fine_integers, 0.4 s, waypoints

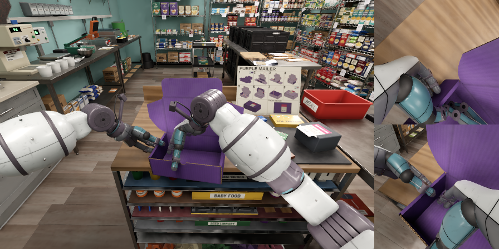R 735 51 62, -37 34 -86, 93 15 -33, 119, tips 22 -14 152, 30 130 154, 6 131 154. L 804 115 62, -3 -90 -44, -57 -34 75, 35, tips 25 -29 153, 30 -83 154, 6 -85 154. Base. Head 0 31. Camera 225 0 514, 85 0 -52, 0 -100 0
73455,5074,6156,-17625,-19306,-99,11900,2190,-1446,15166,2982,12967,15355,579,13063,15431,80435,11520,6196,19425,-6320,3511,3480,2547,-2868,15318,2964,-8280,15362,579,-8494,15356,0,0,0,1,5483

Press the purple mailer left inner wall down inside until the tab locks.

73563,5077,6054,-17612,-19304,-85,11900,2120,-1362,15242,2973,12923,15374,550,13080,15434,80529,11513,6107,19424,-6320,3513,1854,2181,-3717,15218,2964,-8185,15366,577,-8362,15359,20,-1,-1,5,5486
